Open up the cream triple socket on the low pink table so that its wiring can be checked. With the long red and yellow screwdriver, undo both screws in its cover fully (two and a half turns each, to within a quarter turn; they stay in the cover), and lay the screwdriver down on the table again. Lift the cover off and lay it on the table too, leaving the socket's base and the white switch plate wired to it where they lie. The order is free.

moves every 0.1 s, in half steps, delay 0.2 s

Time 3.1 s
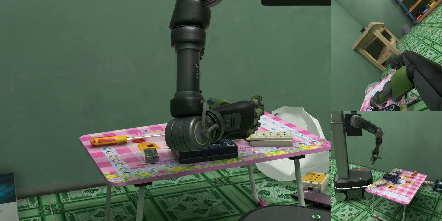C515 R535572543502500600600504498084t516498613i525600610m507602614r489602610l471598591e518506527

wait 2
Rr499492502l500498501
Rr498467499l501481506
Ri501500500r499447479l502457498
Rr500456457l503451476
Rr501480457l503468463
Rl501490472
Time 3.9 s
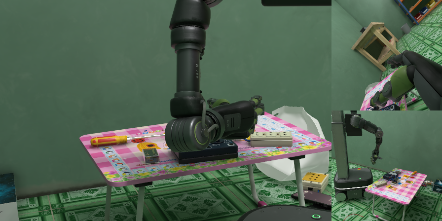C515 R535572543502500600600504498084t516498613i526600610m507602614r487556600l472565594e518506527

Rr500501491l500501488
Rr500500497l500500495
R488498506497496498500t500506500i500495502m500494500
R470494517490490493500t500512500i500490503m500488500
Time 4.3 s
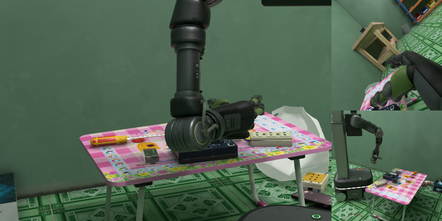C515 R535572543502500600600504498084t516498613i526600610m507602614r488546565l474545561e518506527

R442490534484480488500t500511500i500490503m500488500
R420486548478472483500t500511500i500490502m500488500
R404484556473468480500t500511500i500489502m500488500
R399484559471466479500t500510500i500490501m500490500
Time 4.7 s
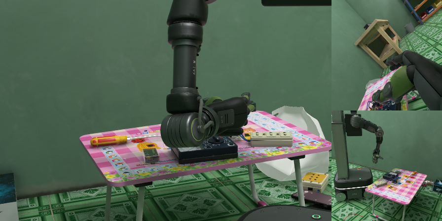C515 R527571548493508599600498507065t516509614i526591612m506590614r488546564l474544558e516501528

R400484558471466479500t500508500i500496501m500495500
R400486558471464476500t500502500i500498500m500497500
R399486559470462473500t500499500i500501500m500499500
R401486559470460470500t501508498i499496500m500495499r500500499l500500499
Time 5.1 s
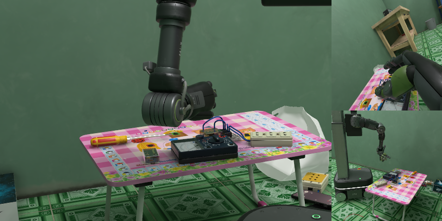C515 R506569560473531591594488531045t516520614i526581614m506580614r488546564l474544558e513490531

R403484557469458467500t500502500i500499500m501500500l500501500
R404484558471458466500t500501500i500499500m500501500l500500501
R409484559473458465500l500500501
R420484558473458465500
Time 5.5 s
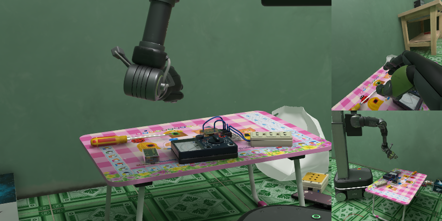C515 R485567572460556573578479559038t517523613i525578614m507577614r488546563l474544558e514480536

R431484556475458464500r500500501
R438482556476458462500
R445482557479458462500
R453480557480460460500
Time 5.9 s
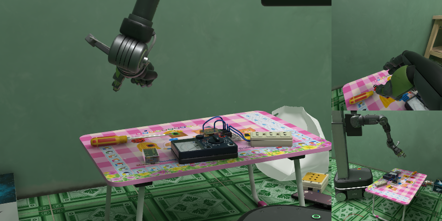C515 R469564583459577548551475583041t516522613i526578614m506579614r488546564l474544558e517472543

R464478558483460460500
R478474563483458460500
R488472566485458459500
R495470566488458459500
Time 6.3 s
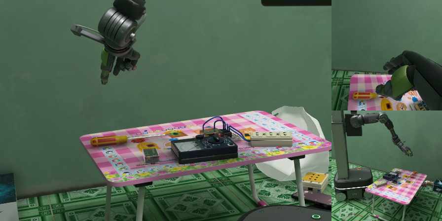C515 R461561595472592527519478596041t516522613i526578614m506579614r488546564l474544558e522467550

R497474558490464463500
R499478544491470471500
R499488524494482481500
R500492510499492492500
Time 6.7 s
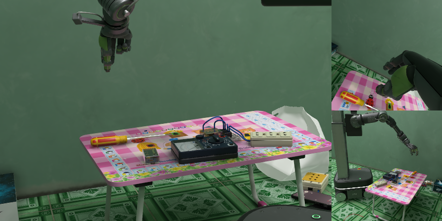C515 R460556607493599513488486598041t516522613i526578614m506579614r488546564l474544559e527467557

hold
hold
hold
hold
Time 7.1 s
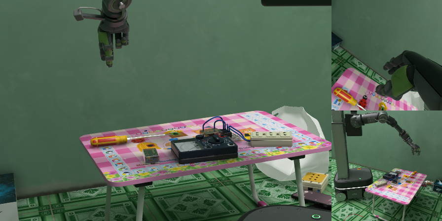C515 R460555610498599511481489598041t516522613i526578614m506579614r488546564l474544559e528468558

hold
R500496497
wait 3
R500498497
R500506497e498506496
R501520498e498520496
R501536498e500536500
R500546497e500544500
